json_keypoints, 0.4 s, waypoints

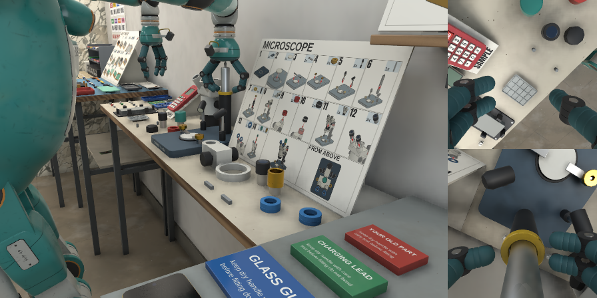R 534 -12 140, -1 -3 -100, -50 87 -2, 48, tips 0 -33 130, 12 31 131, -12 32 131. L 428 292 174, -1 0 -100, -80 -60 1, 54, tips 0 36 146, 12 -35 146, -12 -35 147. Base. Camera 34 -898 305, 46 83 -31, 87 -49 0
{"right": {"points": [535.0, -8.6, 260.0, 550.5, -41.3, 140.7, 516.7, 17.2, 139.4], "thumb": [0.0, -33.3, 130.0], "index": [11.5, 31.2, 130.5], "middle": [-11.5, 31.5, 130.9]}, "left": {"points": [428.6, 292.8, 294.2, 398.0, 270.3, 174.5, 457.2, 314.2, 173.9], "thumb": [0.0, 35.9, 145.5], "index": [11.5, -35.0, 146.5], "middle": [-11.5, -35.0, 146.8]}, "base": [0.0, 0.0, 0.000]}

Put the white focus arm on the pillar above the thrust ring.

{"right": {"points": [535.4, -8.1, 373.5, 550.7, -40.5, 254.2, 517.3, 17.4, 252.9], "thumb": [0.0, -32.3, 129.0], "index": [11.5, 31.1, 130.4], "middle": [-11.5, 31.7, 130.8]}, "left": {"points": [428.5, 292.8, 294.4, 397.8, 270.2, 174.7, 457.3, 314.3, 174.1], "thumb": [0.0, 35.9, 145.4], "index": [11.5, -34.7, 146.4], "middle": [-11.5, -34.8, 146.8]}}
